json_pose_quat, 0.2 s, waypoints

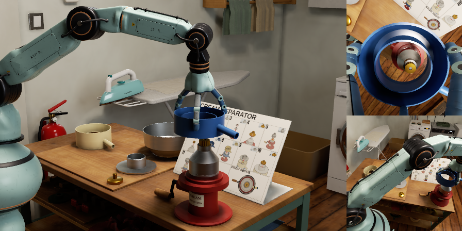R 395 -518 319, 13 9 -99, 11 -99 -7, 142, tips 0 -88 143, 75 41 144, -75 41 143. Base. Camera -715 -1511 721, 68 68 -26, 71 -71 0
{"arm": {"position": [0.395, -0.518, 0.319], "rotation": [0.041, -0.996, -0.053, -0.066], "gripper": 0.142, "thumb": [0.000, -0.088, 0.143], "index": [0.075, 0.041, 0.144], "middle": [-0.075, 0.041, 0.143]}, "base": [0.000, 0.000, 0.000]}

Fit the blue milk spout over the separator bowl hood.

{"arm": {"position": [0.385, -0.545, 0.315], "rotation": [0.040, -0.996, -0.049, -0.066], "thumb": [0.002, -0.067, 0.150], "index": [0.048, 0.022, 0.152], "middle": [-0.056, 0.030, 0.150]}}
